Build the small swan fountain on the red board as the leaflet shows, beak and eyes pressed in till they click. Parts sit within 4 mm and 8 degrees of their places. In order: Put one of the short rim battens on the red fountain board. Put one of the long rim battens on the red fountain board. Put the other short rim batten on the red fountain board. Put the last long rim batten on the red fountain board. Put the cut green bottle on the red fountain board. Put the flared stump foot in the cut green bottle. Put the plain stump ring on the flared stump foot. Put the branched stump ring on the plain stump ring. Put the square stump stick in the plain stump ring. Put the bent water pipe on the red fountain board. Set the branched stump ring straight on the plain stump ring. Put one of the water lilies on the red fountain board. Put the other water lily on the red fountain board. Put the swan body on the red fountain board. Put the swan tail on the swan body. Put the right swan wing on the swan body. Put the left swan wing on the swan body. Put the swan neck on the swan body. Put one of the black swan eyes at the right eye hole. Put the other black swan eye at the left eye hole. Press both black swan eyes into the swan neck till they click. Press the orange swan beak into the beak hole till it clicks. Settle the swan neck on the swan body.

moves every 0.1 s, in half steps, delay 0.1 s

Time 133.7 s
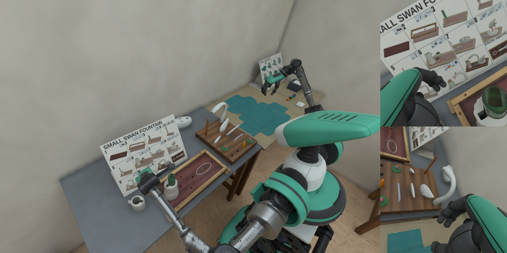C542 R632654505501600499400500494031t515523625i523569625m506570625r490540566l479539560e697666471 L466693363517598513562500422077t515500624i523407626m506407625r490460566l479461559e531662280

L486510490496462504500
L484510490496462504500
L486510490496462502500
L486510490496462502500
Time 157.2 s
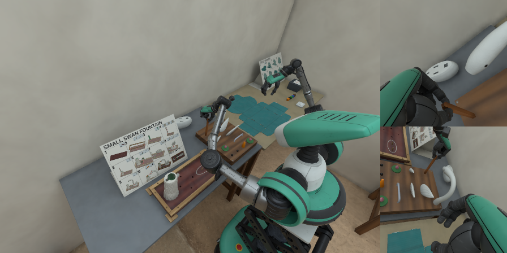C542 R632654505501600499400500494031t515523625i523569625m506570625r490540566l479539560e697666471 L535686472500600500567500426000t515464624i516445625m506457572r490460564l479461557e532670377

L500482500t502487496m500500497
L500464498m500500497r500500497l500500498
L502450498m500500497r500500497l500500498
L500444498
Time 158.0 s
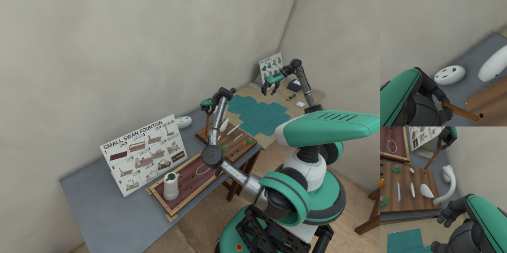C542 R632655505500600499400500494031t515523625i523569625m506570625r490540566l479539560e697666471 L534671469500600500567500426000t515464624i516444625m506456565r491459557l479460552e531661376

L454468409500500498500
L453470407
L453470407m500500499r500498499
L453470407
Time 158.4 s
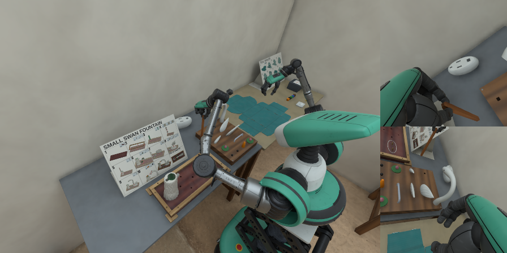C542 R632654505500600499400500494031t515523625i523569625m506570625r490540566l479539560e697666471 L524663450500600501567501426000t515464624i516444625m506455564r490459557l478459551e521660361

L453472407
L452470407e478486419
L452470407e482474410
L453470405e488482416
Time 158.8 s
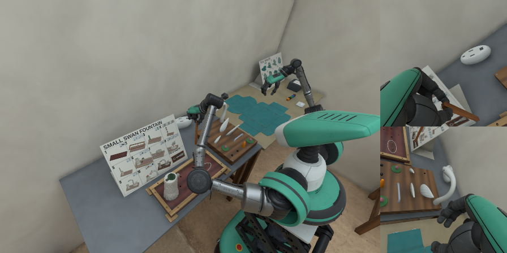C542 R632655505500600499400500494031t515523625i523569625m506570625r490540566l479539560e697666471 L514657430500600501567500426000t515464624i516444625m506455563r490457556l478459551e515660344

L453472407
L454470409500502500500
L454470409
L453470407
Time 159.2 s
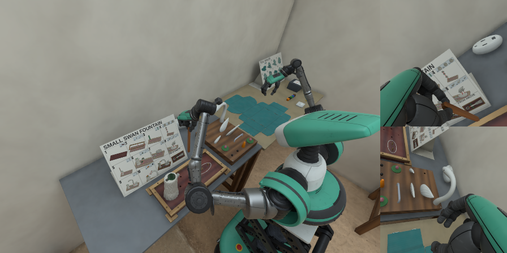C542 R632654505500600499400500494031t515523625i523569625m506570625r490540566l479539560e697666471 L504651410500600501567501426000t515464624i516444625m506455563r490457556l478459551e514658327

L453470407
L456470409
L456470409
L454470409
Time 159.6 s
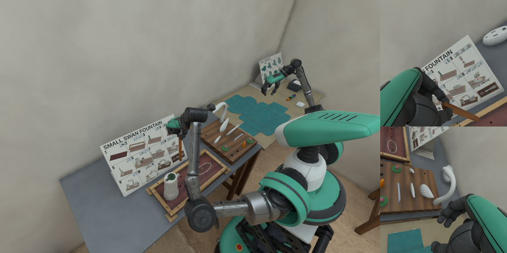C542 R632654505500600499400500494031t515523625i523569625m506570625r490540566l479539560e697666471 L493644390500600501567501425000t515464624i516444625m506455563r490457556l478459551e515658313

L454472409e515490452
L456474409
L466492427t503487496
L481526460
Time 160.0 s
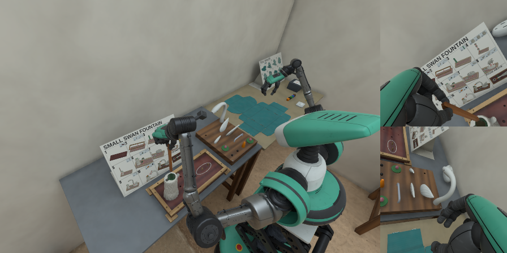C542 R632654505500600499400500494031t515523625i523569625m506570625r490540566l479539560e697666471 L483638370500600501567500425000t515464624i516444625m506455563r490457556l478459551e518656303

L492538486
hold
L500504500
hold
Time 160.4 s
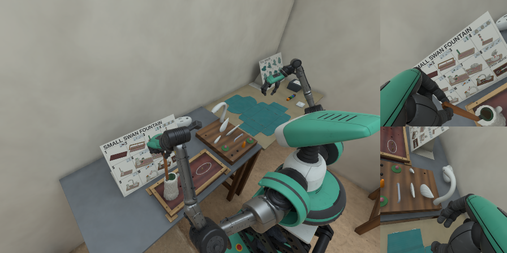C542 R632654505501600499400500494031t515523625i523569625m506570625r490540566l479539560e697666471 L480643364500600501567500425000t516464624i516444625m506455563r490457556l478459551e521658296

hold
Ll501501502
hold
hold
Ll501501501
hold
Ll501501501
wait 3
L504502502502498502500
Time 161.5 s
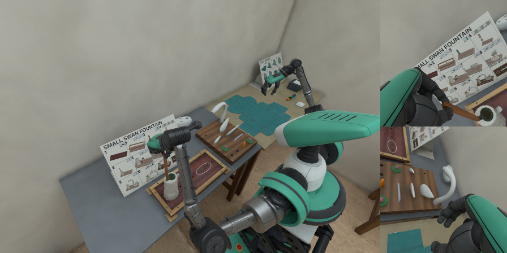C542 R632654505501600499400500494031t515523625i523569625m506570625r490540566l479539560e697666471 L481643364500600501567500425000t516464624i516444625m506455563r490457556l479461553e521658296

L506506502502496504500
L504510500502496504500
L502514500
L500518500
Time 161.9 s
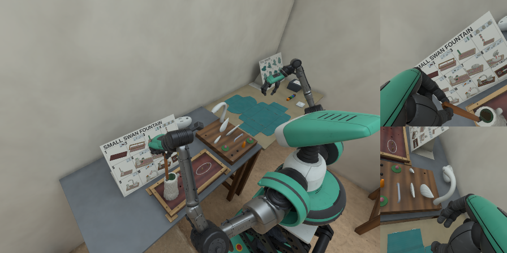C542 R632654505501600499400500494031t515523625i523569625m506570625r490540566l479539560e697666471 L481645365498600502568503427000t516464624i516444625m506455563r490457556l479461553e522659294

L500522500
L500536500
L502548498
L502558498
